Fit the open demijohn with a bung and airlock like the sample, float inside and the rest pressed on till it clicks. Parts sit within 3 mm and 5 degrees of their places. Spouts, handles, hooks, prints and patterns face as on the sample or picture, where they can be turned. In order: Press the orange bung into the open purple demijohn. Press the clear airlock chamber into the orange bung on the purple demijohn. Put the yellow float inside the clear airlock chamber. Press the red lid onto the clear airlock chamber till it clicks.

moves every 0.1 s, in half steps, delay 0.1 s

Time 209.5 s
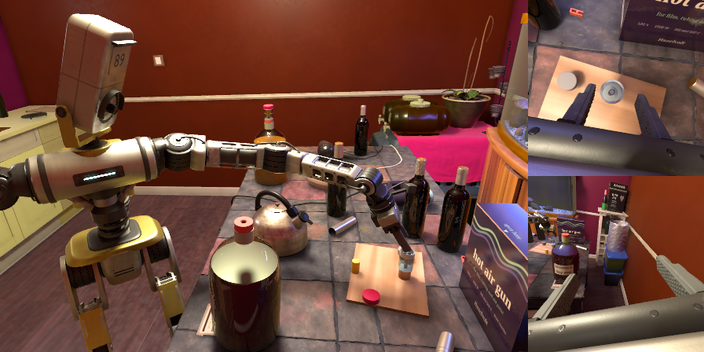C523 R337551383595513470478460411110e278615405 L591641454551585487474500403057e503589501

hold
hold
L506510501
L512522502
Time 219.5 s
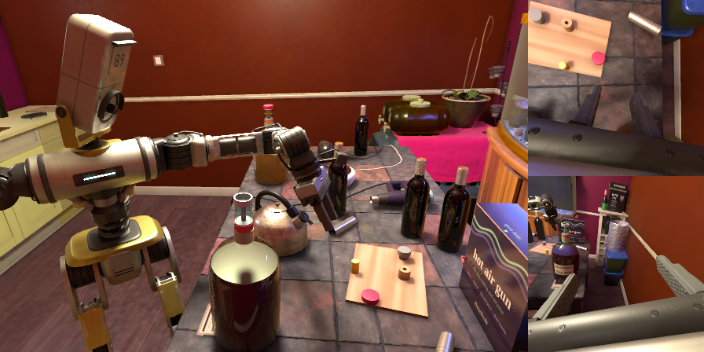C523 R337551383595513470478460411110e278615405 L534609430540591485467498406041e503578508

L549592548502464500500
L547590552500464500500
L546588556500464502500
L543586561500464502500
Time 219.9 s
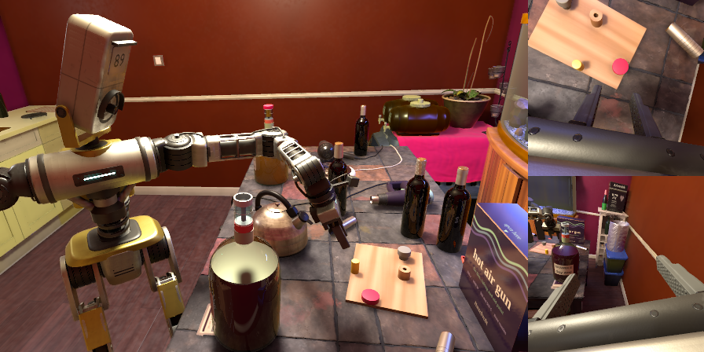C523 R337551383595513470478460411110e278615405 L545629440542591496493499400041e502581512

L541582565500462500500
L537574566502464500500
L533564562502468500500
L525548547500476500500
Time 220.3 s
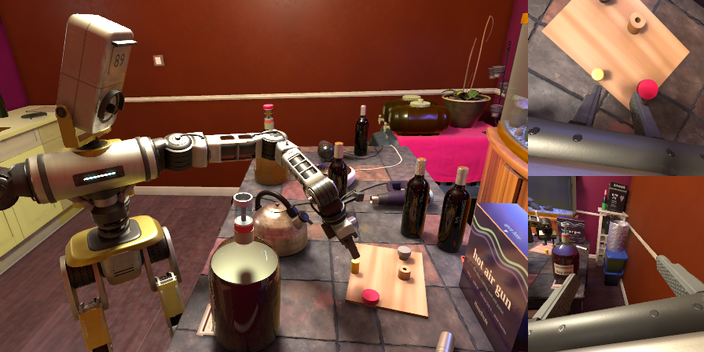C523 R337551383595513470478460411110e278615405 L555648455540591510523500403041e501584514

L516530532500484500500
L506514515500492500500
hold
hold
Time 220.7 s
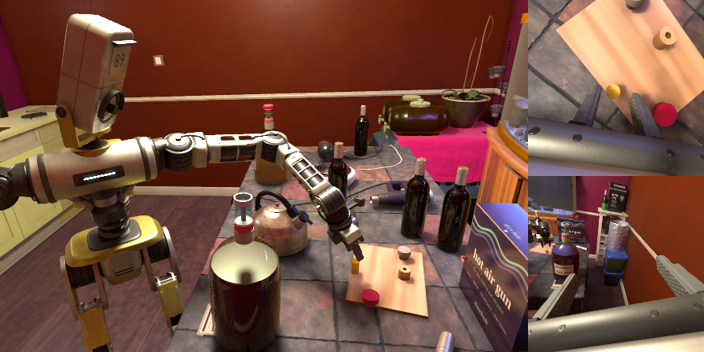C523 R337551383595513470478460411110e278615405 L558654461539591514534500406041e501584514

hold
L505506503
L509516505
L509524505
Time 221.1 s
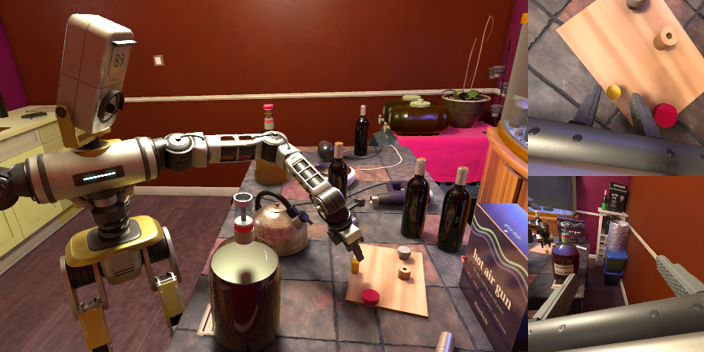C523 R337551383595513470478460411110e278615405 L559655462539591514533500406041e501585513

L505526503
L502524502
L500520502
L500512500
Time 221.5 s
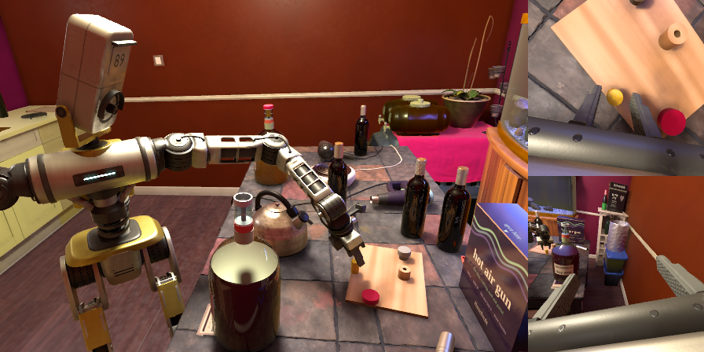C523 R337551383595513470478460411110e278615405 L559660462539591514533500406041e501586512

hold
hold
L500500500500500500477
hold
hold
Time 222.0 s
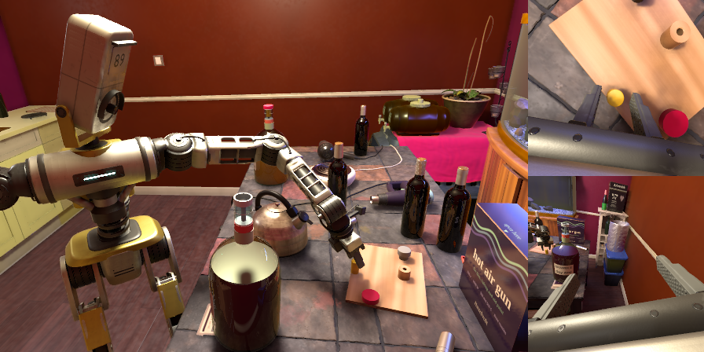C523 R337551383595513470478460411110e278615405 L559661462539591514533500406040e501586512

hold
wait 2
L499484496
L496466488500504500500
L488454459500514500500
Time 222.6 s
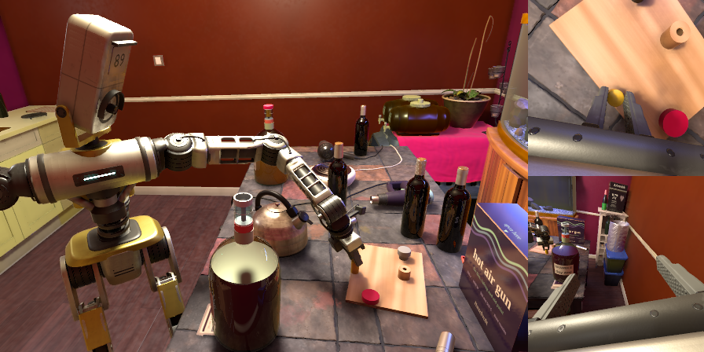C523 R337551383595513470478460411110e278615405 L559660462539591514533500406023e501586512

L478452430500526500500
L472446411500534498500
L468442410502538498500e506494473
L464436416500540498500e507490475
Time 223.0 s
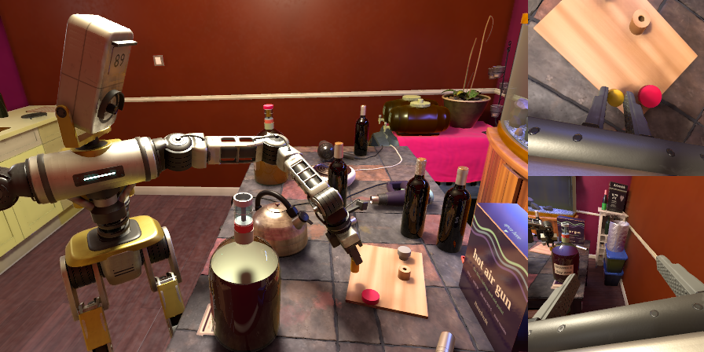C523 R337551383595513470478460411110e278615405 L554648447542591506514500401023e502585508

L463430422500540498500e505488479
L460426431500538498500e504486485
L457422437500538498500
L455420448500538500500
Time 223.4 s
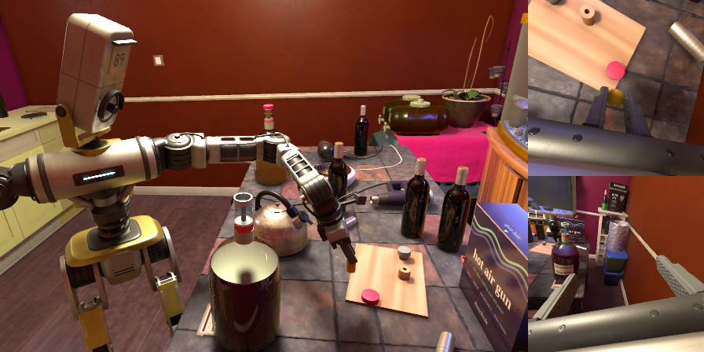C523 R337551383595513470478460411110e278615405 L546633431543590493485500401023e503582504

L453414454500540500500
L450410460500540500500
L447408467500538500500
L444408475500538500500
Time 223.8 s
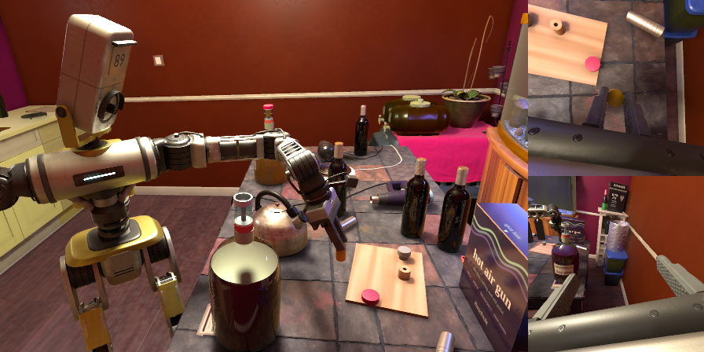C523 R337551383595513470478460411110e278615405 L537616423540590483460500408023e504579503

L443406482498538500500
L440404486498538500500
L436406491500540500500
L431408497502540500500
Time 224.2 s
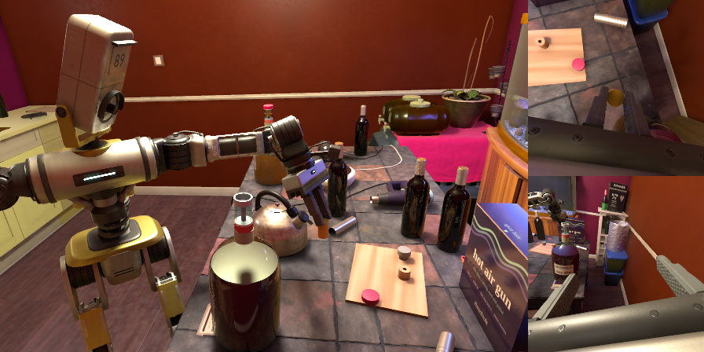C523 R337551383595513470478460411110e278615405 L523594418533589470433500426023e504574500

L430410502500538502500
L426414502500538502500
L422422503502538502500
L416432503502538502500e495460480
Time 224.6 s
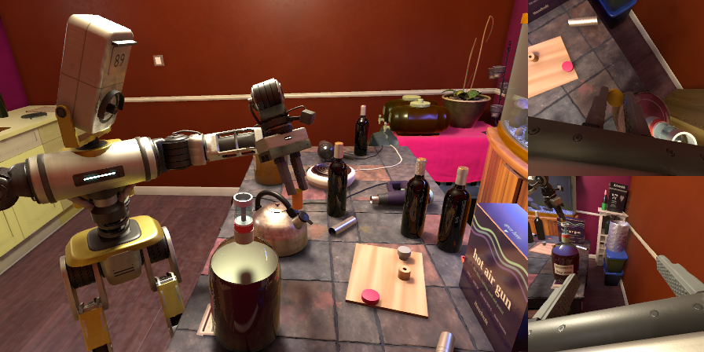C523 R337551383595513470478460411110e278615405 L507575419523590462415500448023e504569495

L411442502502538502500e493452491
L411460498502538502500e492458489
L416478491502534502500e493470481
L436494489502526502500
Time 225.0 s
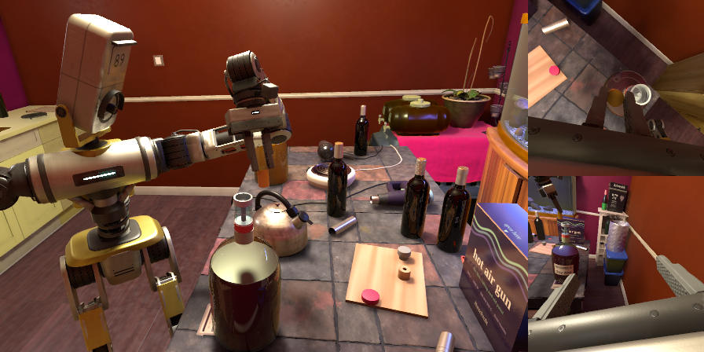C523 R337551383595513470478460411110e278615405 L489564419512591459404500474023e502560492

L456502490502516502500
L477504495502508502500
hold
L500500500
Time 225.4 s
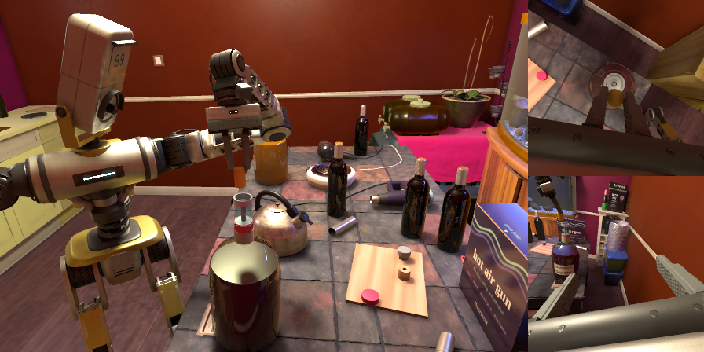C523 R337551383595513470478460411110e278615405 L480564417507591460401500484023e502559489

hold
L502500498
L505504489500500502500
L507508481503500506500
L509512475503500508500
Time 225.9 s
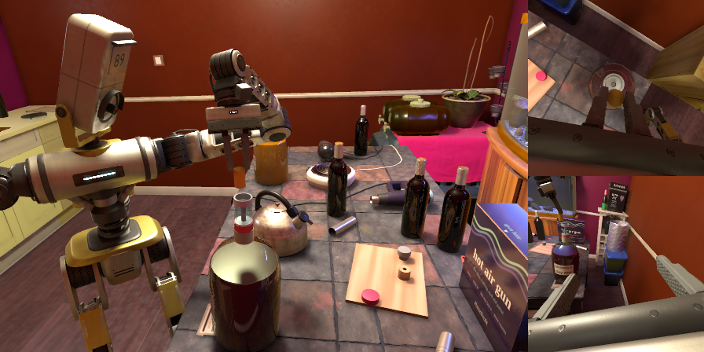C523 R337551383595513470478460411110e278615405 L481564416506591460401500484023e502559489

L507516477503500506500
L504520487
L499522496
L498522500500500500500
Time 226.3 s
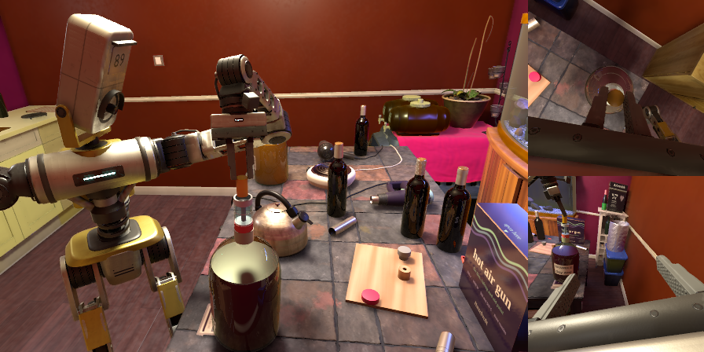C523 R337551383595513470478460411110e278615405 L482568412502592462401496484023e502561487

L500522502
L500524502
L498524502
L498522500
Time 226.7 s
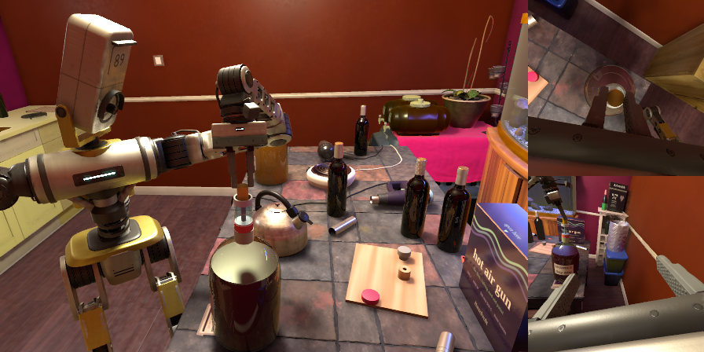C523 R337551383595513470478460411110e278615405 L482573412502592462401496484023e503564489

L500518500
L500512500
hold
hold
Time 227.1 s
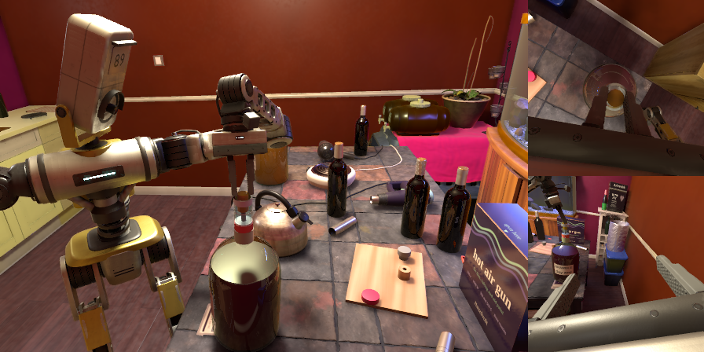C523 R337551383595513470478460411110e278615405 L482576412502592462401496484023e503565490

hold
L500500500500500500510
L500500500500500500509
hold
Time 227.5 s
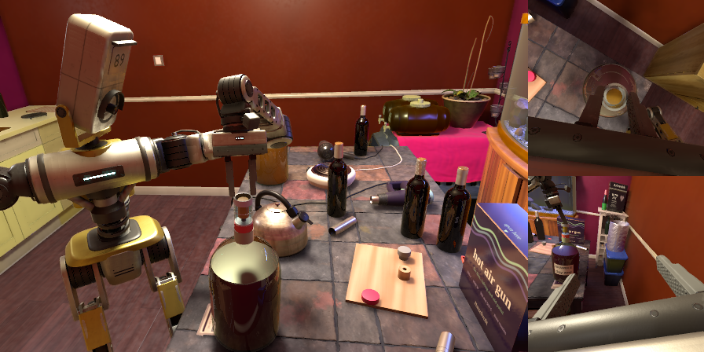C523 R337551383595513470478460411110e278615405 L482576412502592462401496484033e503565490

hold
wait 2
L502484500
L510468501500496500532
L538464501500488500500
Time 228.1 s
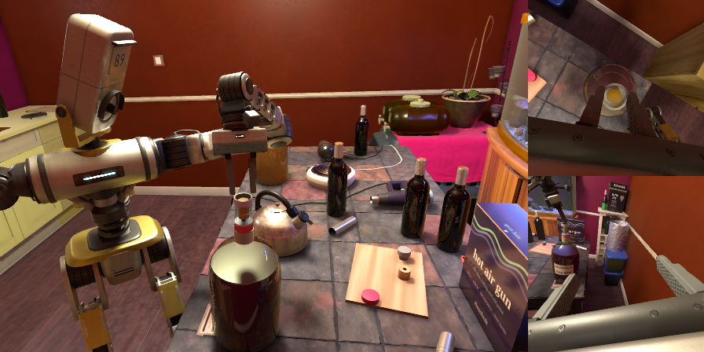C523 R337551383595513470478460411110e278615405 L482574412502592462401496484034e503564489

L571472502502478500500
L596494507502470500500
L604518510502464498500
L601542515502464498500
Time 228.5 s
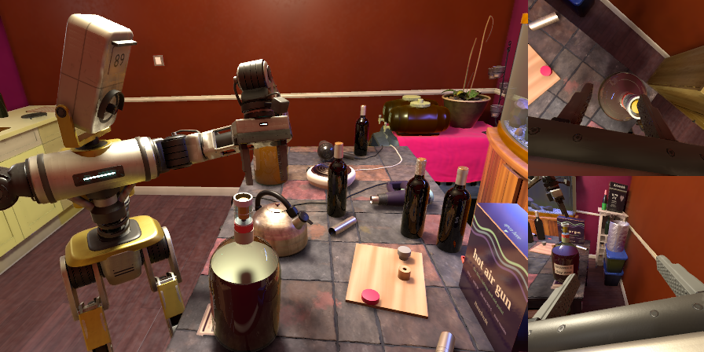C523 R337551383595513470478460411110e278615405 L498570413509593464406496467064e503563489

L589562516502468498500
L577578518502472498500
L567584521502474500500
L562588522500476500500
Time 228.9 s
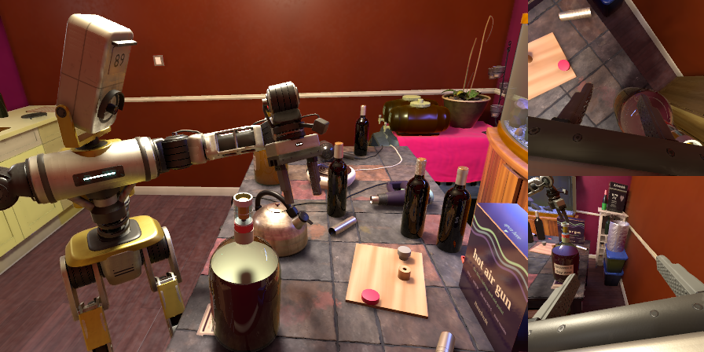C523 R337551383595513470478460411110e278615405 L518587417518593469417498444064e504570497

L557592520500478498500
L553594519502480498500
L551594519502482500500
L549596522500482500500e493514525
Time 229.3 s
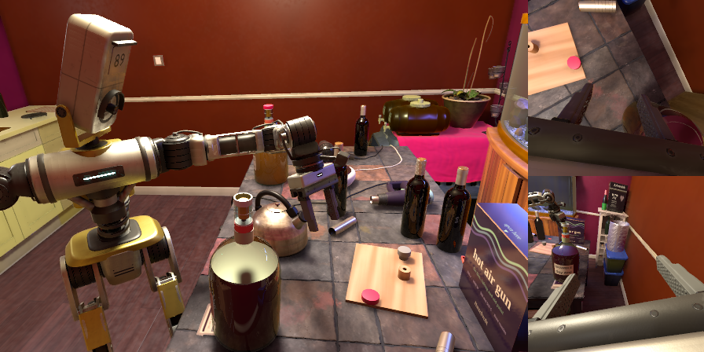C523 R337551383595513470478460411110e278615405 L530607421523593473426498432064e503576504

L549596522500482498500
L549594522500484498500
L549594520500486500500
L551594521502486500500
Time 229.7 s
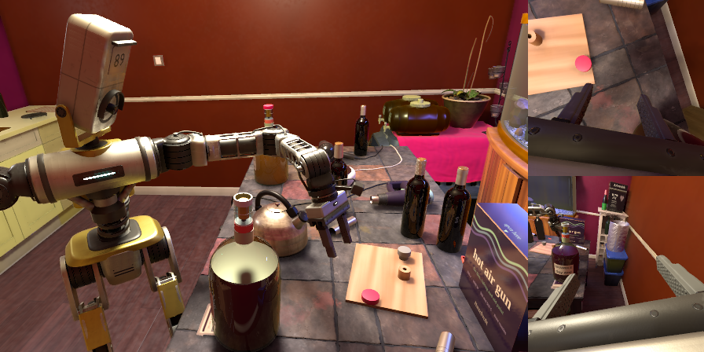C523 R337551383595513470478460411110e278615405 L539625425526593475434499425064e503578507

L551594519502486500500
L553594519500486498500
L555590519500488498500
L553584519500488500500
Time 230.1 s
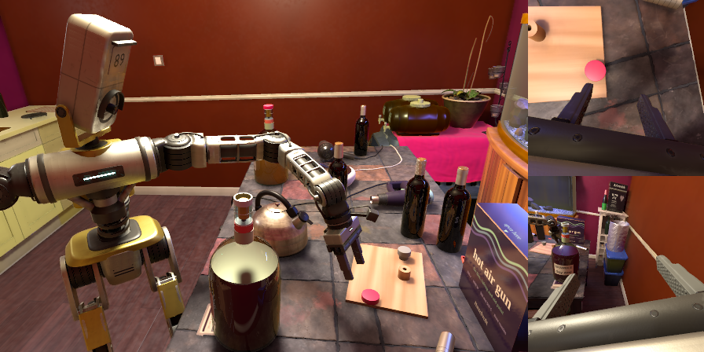C523 R337551383595513470478460411110e278615405 L550645429529593479442499418064e503582506

L549576518500490500500
L538556513500492498500
L525536507
L512516502500498500500
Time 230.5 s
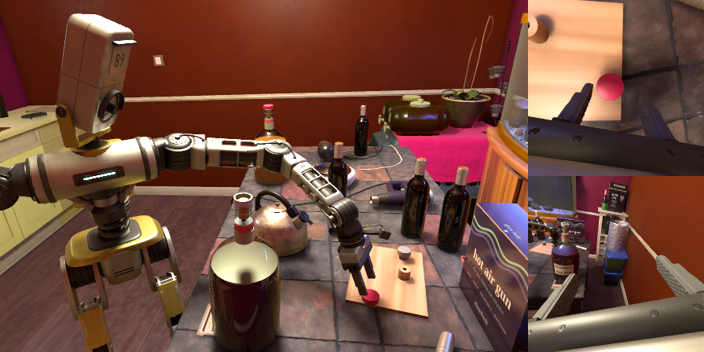C523 R337551383595513470478460411110e278615405 L560659433530593481448500415064e503587500

hold
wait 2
L500500500
L500502500
L504510501
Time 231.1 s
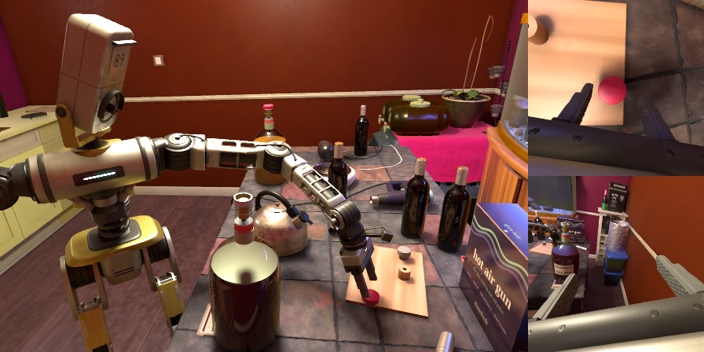C523 R337551383595513470478460411110e278615405 L561660433530593481448500414064e503588499

L508520501
L506528501
L502530500e502504484
L502528500e499504490
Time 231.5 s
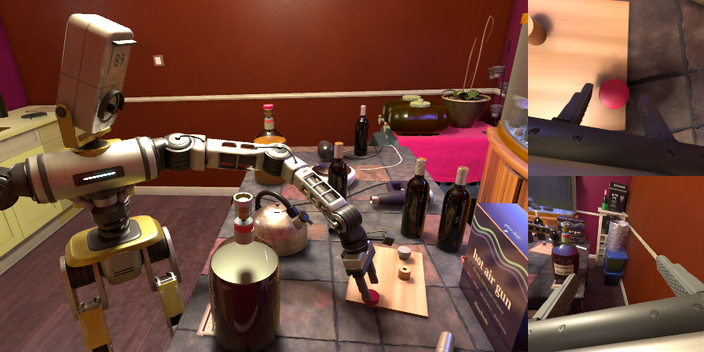C523 R337551383595513470478460411110e278615405 L562665433530593481448500414064e503590497

L502522500
hold
L500504500
hold
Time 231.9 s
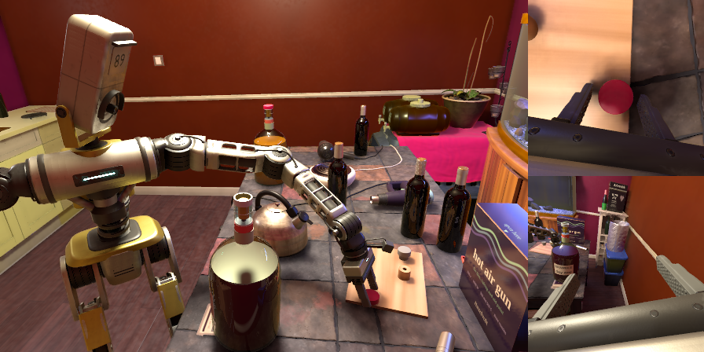C523 R337551383595513470478460411110e278615405 L562669433530593481448500414064e503591495

L500500500500500500472
hold
hold
hold
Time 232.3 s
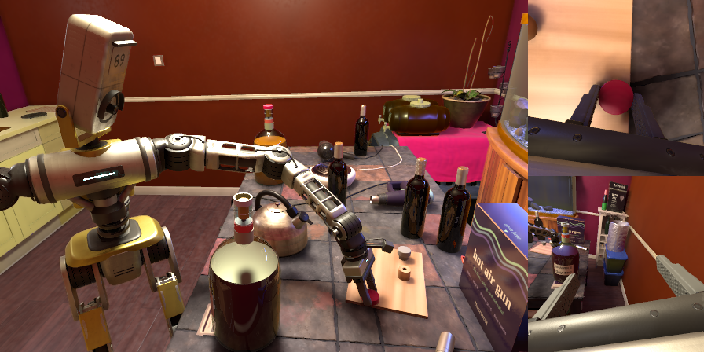C523 R337551383595513470478460411110e278615405 L562669433530593481448500414046e503591495

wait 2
L498484498
L494466497
L476444489500506500500
L457430482500510500500
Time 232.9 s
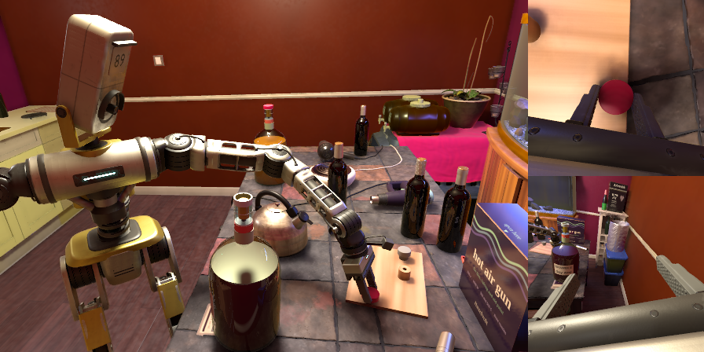C523 R337551383595513470478460411110e278615405 L562665433530593481448500414046e503589497

L444418477500514500500
L440414476500516500500
L438410478502516500500
L439408482500514502500
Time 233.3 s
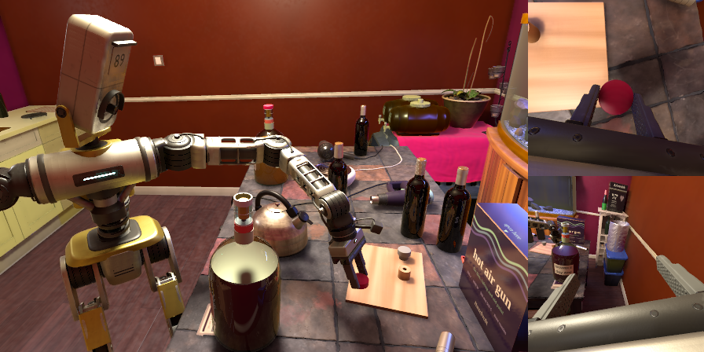C523 R337551383595513470478460411110e278615405 L549647428529593478439500421046e503583505

L442408486500516502500
L442406490500516500500
L442404492500516500500
L445404493500516502500
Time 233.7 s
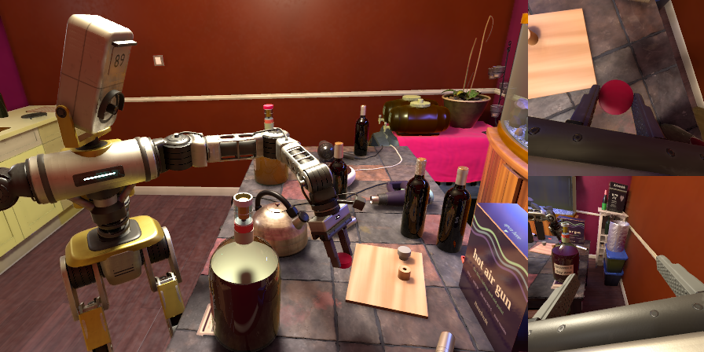C523 R337551383595513470478460411110e278615405 L538629425527593475432500427046e503580508

L445406495500518502500
L443406498500518500500e498478498
L441406500500518500500e501476492
L441406500500518502500e502478486
